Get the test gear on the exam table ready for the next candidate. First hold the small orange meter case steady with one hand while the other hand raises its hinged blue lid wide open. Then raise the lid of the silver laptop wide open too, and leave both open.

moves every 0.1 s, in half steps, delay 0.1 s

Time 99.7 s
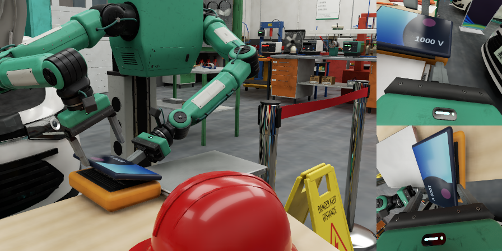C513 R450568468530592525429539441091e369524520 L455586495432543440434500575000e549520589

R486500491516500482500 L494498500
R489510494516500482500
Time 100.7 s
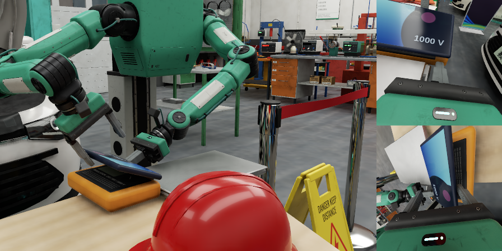C513 R452564470541584535436554446090e369527522 L455586494432542440434500575000e548521589

R544436540494500506500e509484484 L497498501
R553440549493500508500e515486480
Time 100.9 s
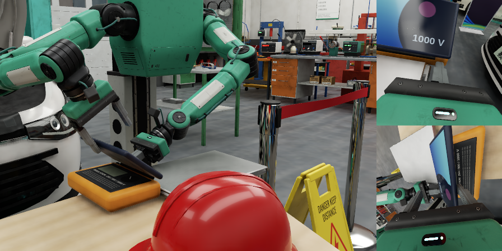C513 R455559472540585534435553445090e370526521 L455586494432542440434500575000e548520589

R561450556492500510500e523492476
R565466559492500510500e531502477
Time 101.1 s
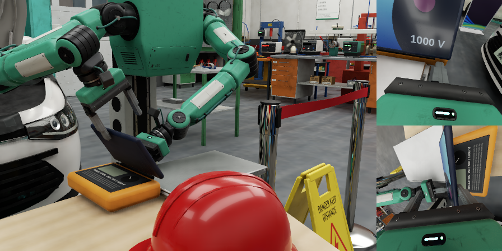C513 R463552479536588531433548443090e371524519 L455586494432542440434500575000e548520589

R560478554491500508500
R549490544494500504500
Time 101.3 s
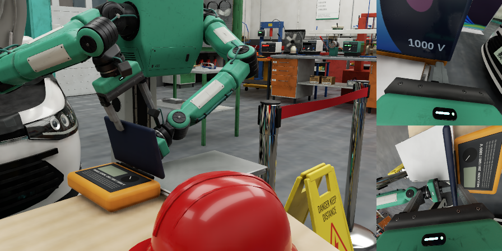C513 R468550483533590529431544442090e374524516 L455586494432542440434500575000e548520589

R535496533497500503500
R520500521 L499498502
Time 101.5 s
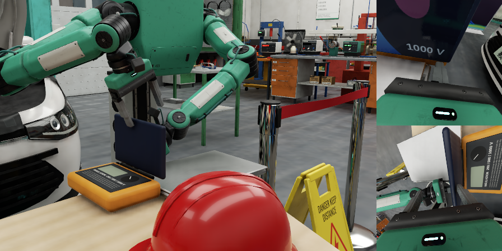C513 R473549488531591527430541441090e377525514 L455586494432542440434500575000e548520589

R511500512
hold
